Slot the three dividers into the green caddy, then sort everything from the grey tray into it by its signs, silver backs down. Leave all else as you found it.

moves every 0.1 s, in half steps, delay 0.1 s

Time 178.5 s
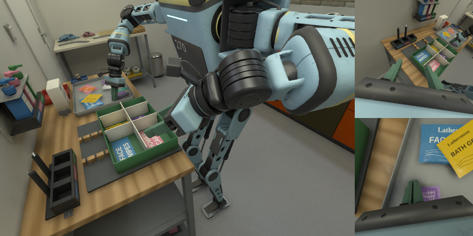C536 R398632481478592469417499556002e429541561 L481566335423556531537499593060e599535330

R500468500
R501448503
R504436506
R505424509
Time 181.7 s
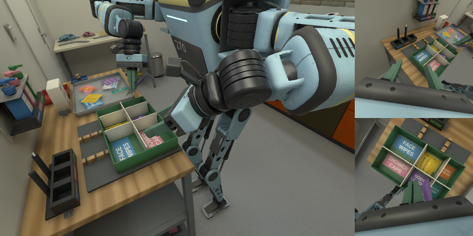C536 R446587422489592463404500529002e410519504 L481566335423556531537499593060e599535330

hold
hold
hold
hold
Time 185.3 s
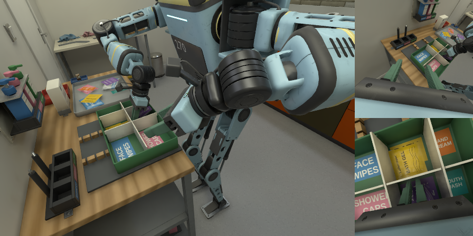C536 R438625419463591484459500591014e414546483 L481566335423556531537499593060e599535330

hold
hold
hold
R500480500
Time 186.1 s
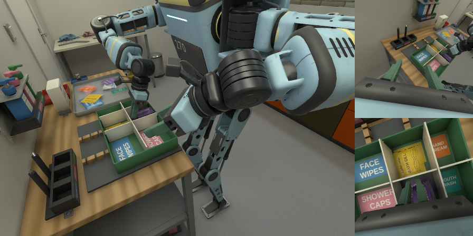C536 R440616420463591483459500591014e413540484 L481566335423556531537499593060e599535330

R471448555501484498509e480454581
R448476569501478498500e481466614
R434496576500474500507e490478633
R432506580500472500500e502486641
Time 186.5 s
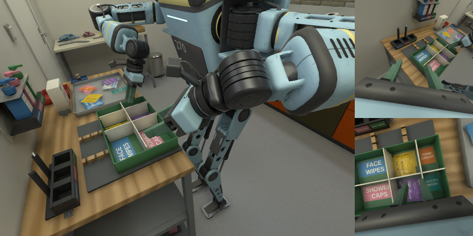C536 R435604431466592479449500586030e410530500 L481566334423556531537499593060e599535330

R435508583500472500504e515490644
R442510588500472500500e529494644
R450514594501472498500e542498638
R456516594502474501500
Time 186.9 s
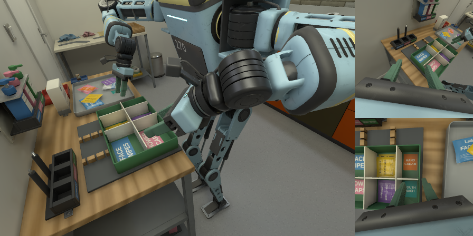C536 R420606449471592473432500573042e413527532 L481566334423556531537499593060e599535330

R460516596502474501500e566522629
R462516597500474500500e578532621
R459516598500474500500e583526609
R457516599502472501500
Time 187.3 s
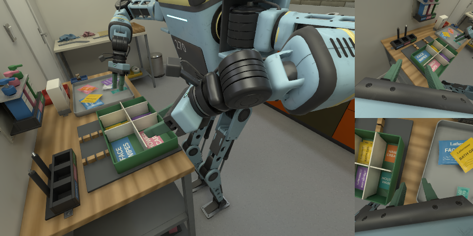C536 R412609471477592468419500558042e427531560 L481566334423556531537499593060e599535330

R455514594501472503500
R451516592502472501500
R448516593502472501500
R448514589501472503500
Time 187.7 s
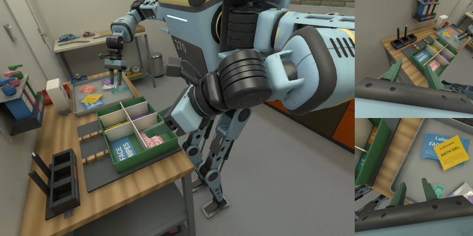C536 R402613493484592464408500540042e444535576 L481566335423556531537499593060e599535330

R455516578501476503500
R470520553502484501500
R484522526502490501500
R494516508
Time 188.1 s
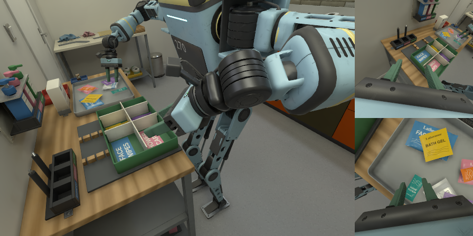C536 R393616509490592462403499524042e449536580 L481566335423556531537499593060e599535330

hold
hold
hold
hold
R497516486
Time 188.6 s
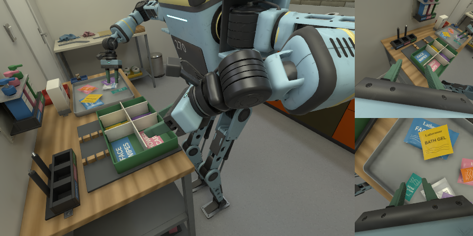C536 R392618510490592463403499522042e448536579 L481566335423556531537499593060e599535330

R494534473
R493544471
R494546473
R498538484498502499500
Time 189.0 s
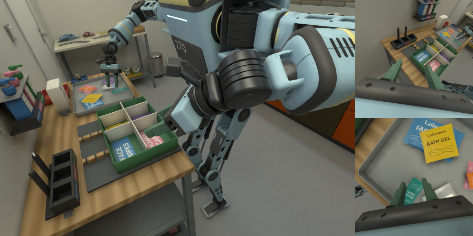C536 R391625506490592463403499522042e443537575 L481567334423556531537499593060e599535330

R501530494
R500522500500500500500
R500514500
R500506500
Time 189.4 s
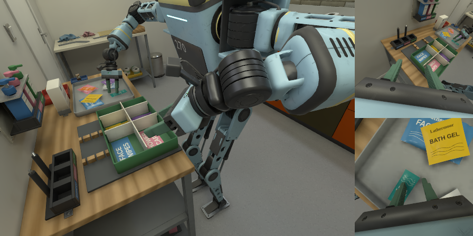C536 R391632504490592462403499523042e438538572 L481566335423556531537499593060e599535330

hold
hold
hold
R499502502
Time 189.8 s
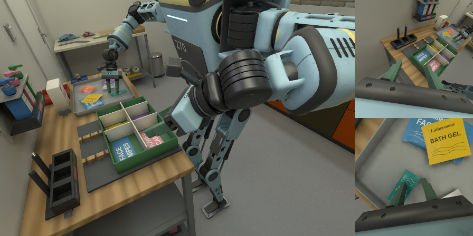C536 R391632504491592462403500523042e438538572 L481567335423556531537499593060e599535330

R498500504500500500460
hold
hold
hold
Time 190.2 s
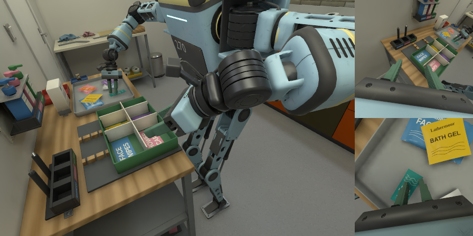C536 R391632504491592462403500523020e438538572 L481567335423556531537499593060e599535330

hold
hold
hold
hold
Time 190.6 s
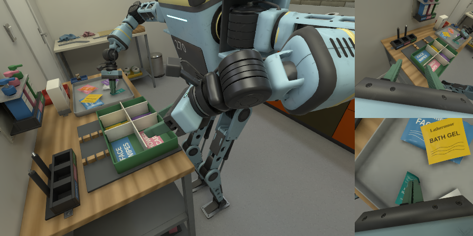C536 R390632504491592462403500523002e438538572 L481566335423556531537499593060e599535330

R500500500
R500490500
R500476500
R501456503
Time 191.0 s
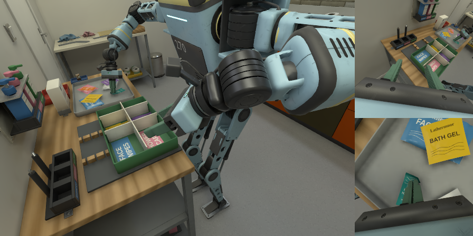C536 R391631504491592462403500523002e439538572 L481566334423556531537499593060e599535330

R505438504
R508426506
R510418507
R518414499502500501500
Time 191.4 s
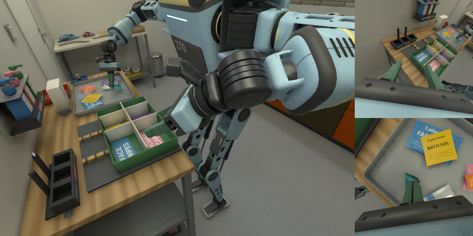C536 R392618505491592462403499523002e445536577 L481566335423556531537499593060e599535330

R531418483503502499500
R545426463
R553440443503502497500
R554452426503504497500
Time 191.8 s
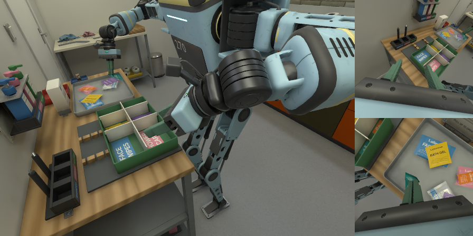C536 R398600501490593463403499524002e451535581 L481566335423556531537499593060e599535330

R548464414500504500500
R541476407500504500500
R539486401501504498500
R542494405504504495500e420474419
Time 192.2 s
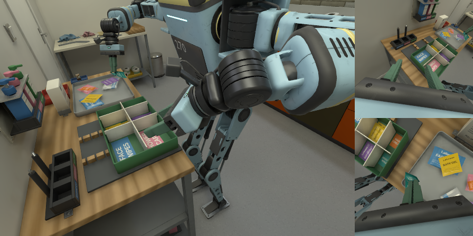C536 R409591483490593465404499527002e441532574 L481566335423556531537499593060e599535330

R548500410510504493500e419470406
R560502428514504489500e431474404
R576504450517502481500
R588504469518500479500
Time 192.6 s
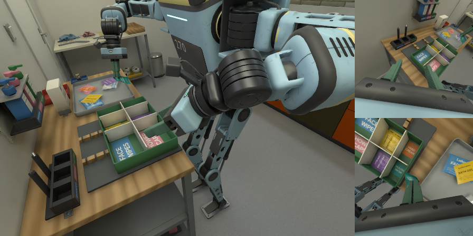C536 R420591463494596472404502529002e424527555 L481567334423556531536499593060e599535330

R591504481519500478500
R581504490519500478500
R562502492514500482500
R539502495507500490500
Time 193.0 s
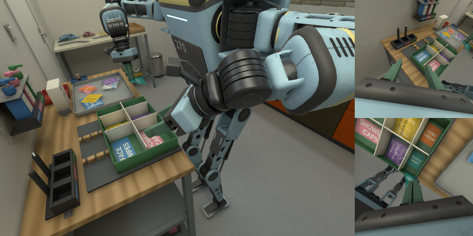C536 R439592458510599486406514531002e416525539 L481566335423556531537499593060e599535330

R516500498502500495500
R502500501
hold
hold
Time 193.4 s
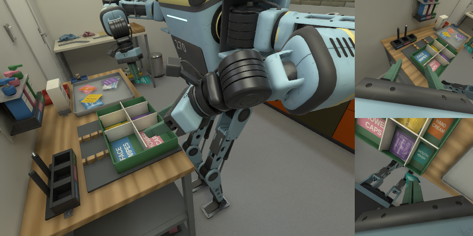C536 R444592457515598489407517531002e414525536 L481566335423556531537499593060e599535330

hold
hold
hold
hold
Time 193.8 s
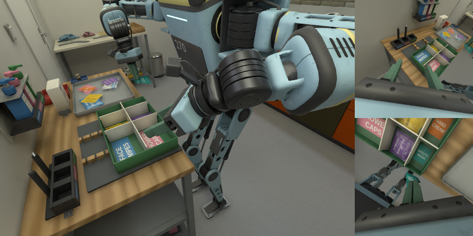C536 R444592457515598489407517531002e414525536 L481566335423556531537499593060e599535330

hold
hold
hold
hold
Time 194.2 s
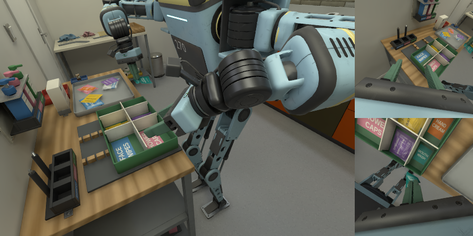C536 R444592457515598489407517531001e414525536 L481566335423556531537499593060e599535330

hold
hold
hold
hold
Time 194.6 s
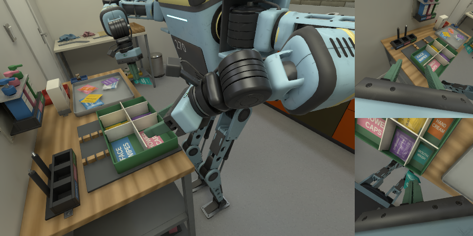C536 R444592457515598489407517531001e414525536 L481566335423556531537499593060e599535330

hold
hold
hold
hold
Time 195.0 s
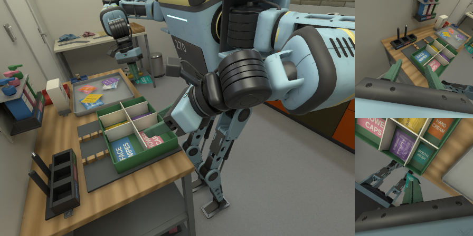C536 R444592457515598489407517531001e414525536 L481566335423556531537499593060e599535330

hold
hold
hold
hold
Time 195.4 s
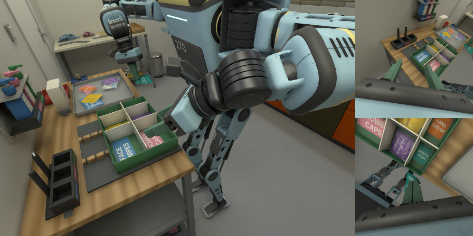C536 R444592457515598489407517531001e414525536 L481566335423556531537499593060e599535330

hold
hold
hold
hold
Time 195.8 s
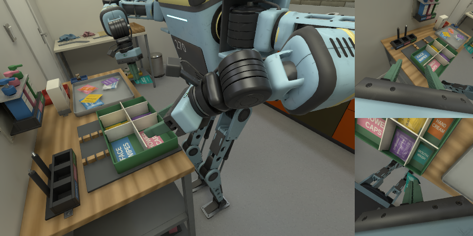C536 R444592457515598489407517531001e414525536 L481566335423556531537499593060e599535330

hold
hold
hold
hold
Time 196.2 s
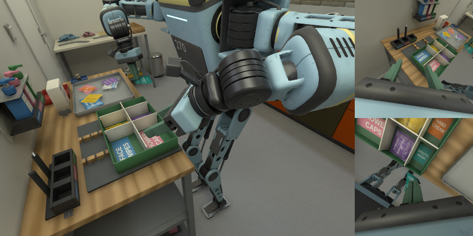C536 R444592457515598489407517531001e414525536 L481566335423556531537499593060e599535330

hold
hold
hold
hold
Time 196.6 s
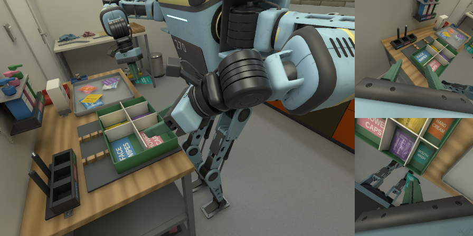C536 R444592457515598489407517531001e414525536 L481566335423556531537499593060e599535330

hold
hold
hold
hold
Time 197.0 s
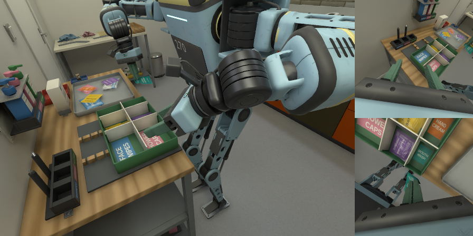C536 R444592457515598489407517531001e414525536 L481566335423556531537499593060e599535330

hold
hold
hold
hold
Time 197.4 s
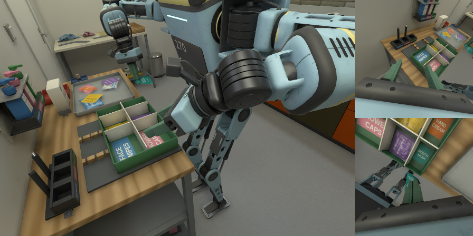C536 R444592457515598489407517531001e414525536 L481566335423556531537499593060e599535330

hold
hold
hold
hold
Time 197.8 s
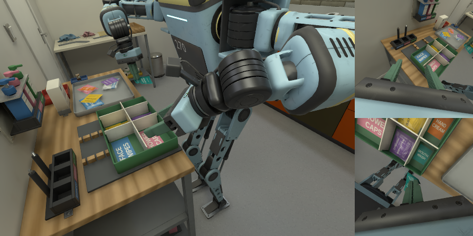C536 R444592457515598489407517531001e414525536 L481566335423556531537499593060e599535330

hold
hold
hold
hold
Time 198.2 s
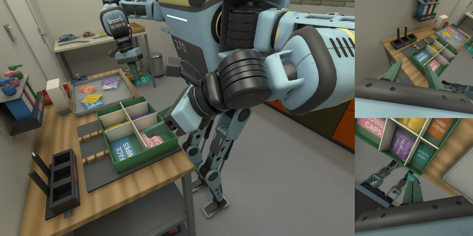C536 R444592457515598489407517531001e414525536 L481566335423556531537499593060e599535330

hold
hold
hold
hold
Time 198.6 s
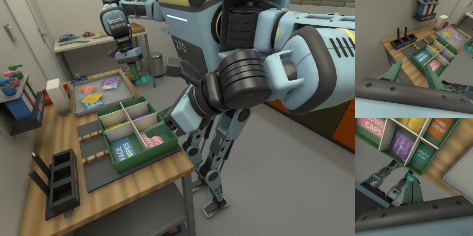C536 R444592457515598489407517531001e414525536 L481566335423556531537499593060e599535330

hold
hold
hold
hold
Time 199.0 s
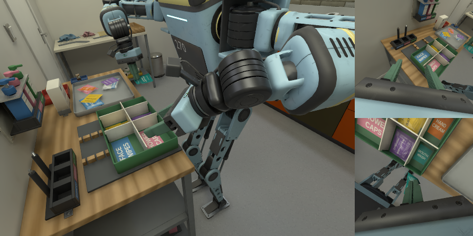C536 R444592457515598489407517531001e414525536 L481566335423556531537499593060e599535330

hold
hold
hold
hold
hold
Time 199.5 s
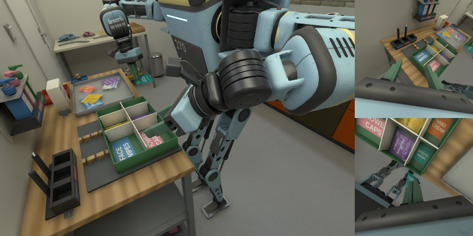C536 R444592457515598489407517531001e414525536 L481566335423556531537499593060e599535330

hold
hold
hold
hold
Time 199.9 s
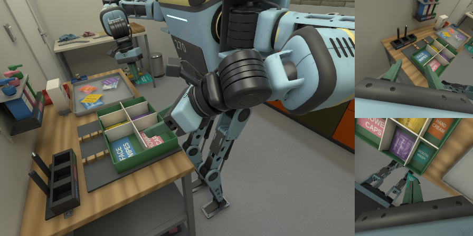C536 R444592457515598489407517531001e414525536 L481566335423556531537499593060e599535330

hold
hold
hold
hold
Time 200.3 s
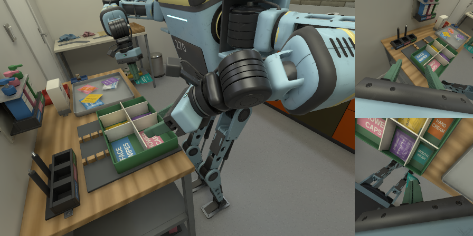C536 R444592457515598489407517531001e414525536 L481566335423556531537499593060e599535330

hold
hold
hold
hold
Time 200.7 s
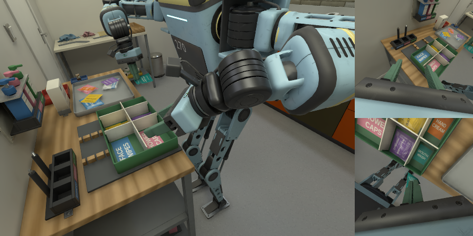C536 R444592457515598489407517531001e414525536 L481566335423556531537499593060e599535330

hold
hold
hold
hold
hold
